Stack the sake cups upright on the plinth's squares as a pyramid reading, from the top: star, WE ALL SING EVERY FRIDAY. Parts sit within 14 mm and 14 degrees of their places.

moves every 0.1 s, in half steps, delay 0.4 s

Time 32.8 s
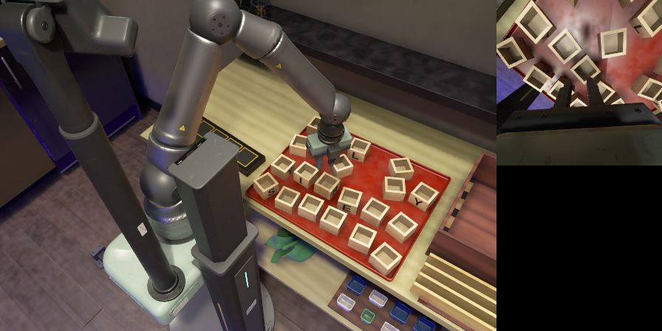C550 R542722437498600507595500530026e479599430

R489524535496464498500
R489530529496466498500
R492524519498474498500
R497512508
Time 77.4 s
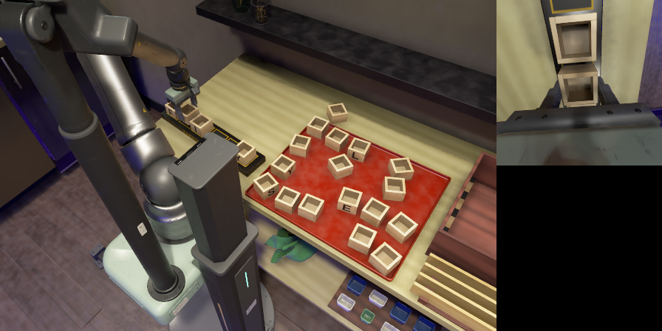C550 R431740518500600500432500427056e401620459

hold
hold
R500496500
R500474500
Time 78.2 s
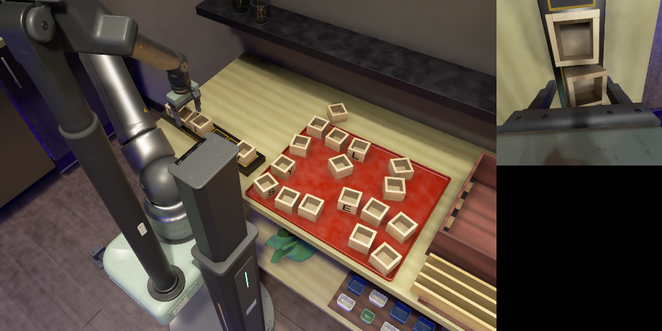C550 R431743518500600500432500427083e401621460

R591478457503466506500
R595490455503464506500
R597496455503464506500
R595500453503462508500
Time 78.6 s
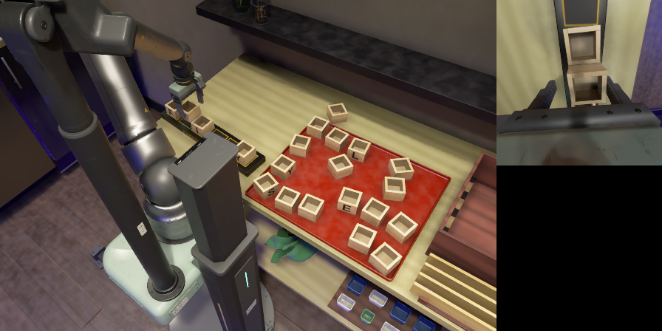C550 R438730515498600502438500422083e406612454

R595502453501462508500
R597500453501464508500
R595500455501464508500
R597500453501464508500
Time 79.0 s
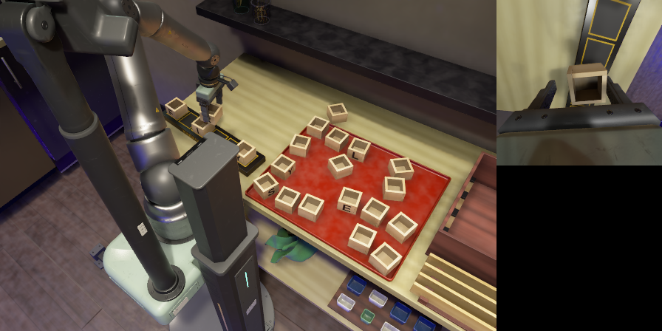C550 R459727505493600504461501408083e424604453

R595502453499464508500
R595502453499464508500
R597500453499462508500
R597500451499462508500
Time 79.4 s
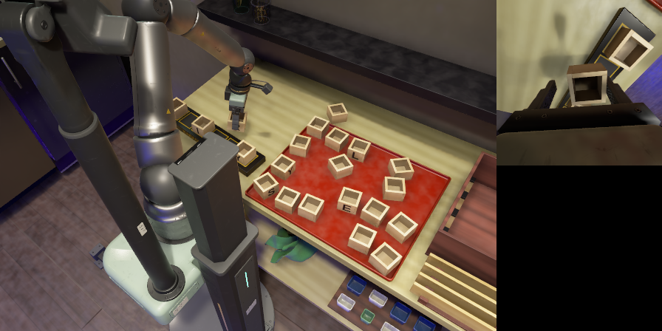C550 R480727495485599502488500401083e442603453

R597502451497464508500
R597502453497464506500
R597500453497464506500
R597500451495464508500
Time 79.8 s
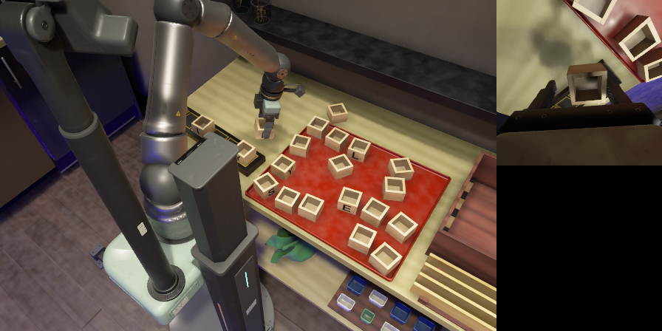C550 R502727484479598497517500401083e458606455

R597502451495464508500
R597502451495464506500
R599500449495464506500
R599500449493464505500
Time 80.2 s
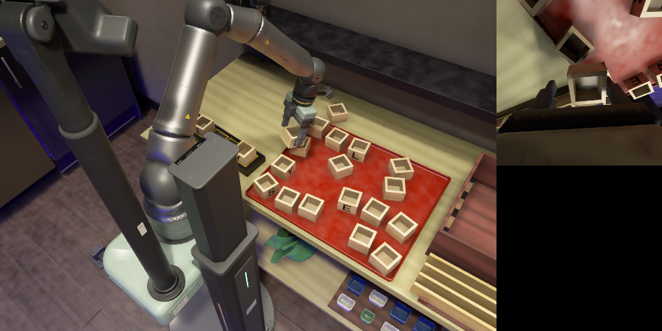C550 R523728473475596489544501410083e474612456

R599500449494464503500
R599500451494464503500
R599502451494464503500
R599504451494464503500
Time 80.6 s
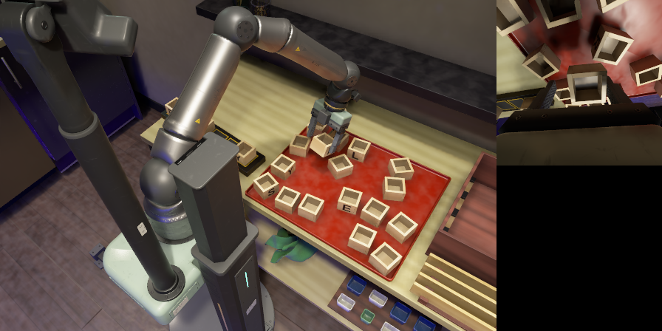C550 R545728462475594478567501426083e489621455

R599504451492464503500
R599508453492464503500
R593514455494466501500
R574520463494472499500
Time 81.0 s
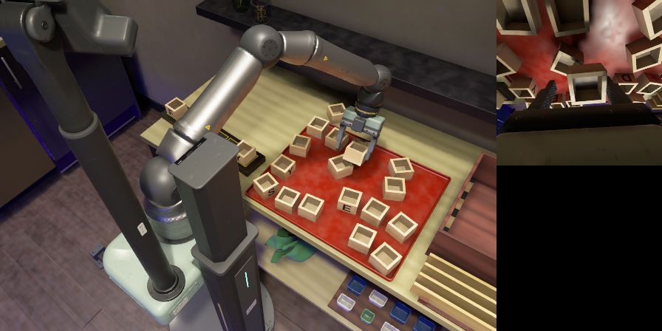C550 R568728451479592467585501447083e502632451

R548524477496480500500
R523516490498490500500
hold
hold
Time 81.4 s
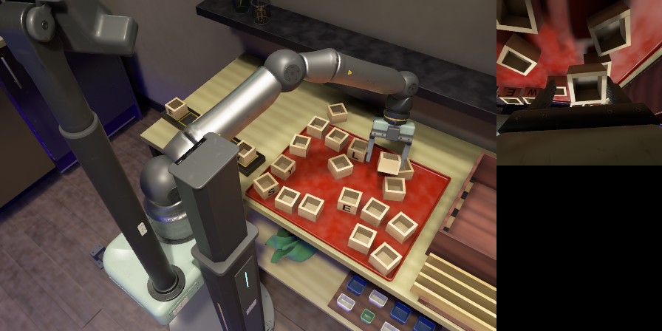C550 R590730440487589457596501472083e515646446

R500500502
hold
R500500500
R500506496
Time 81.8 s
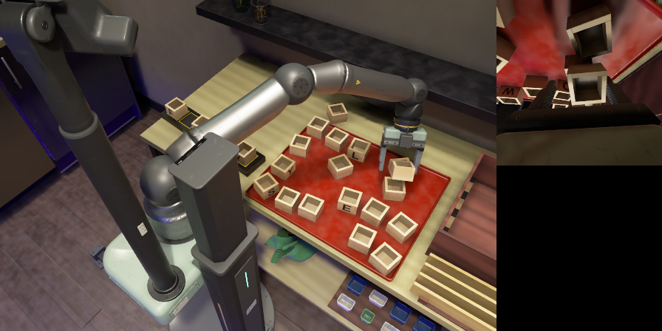C550 R596733437491588454598501482083e518652444

R498532482
R495558469498500498500
R493560469
R494548475
R496544483
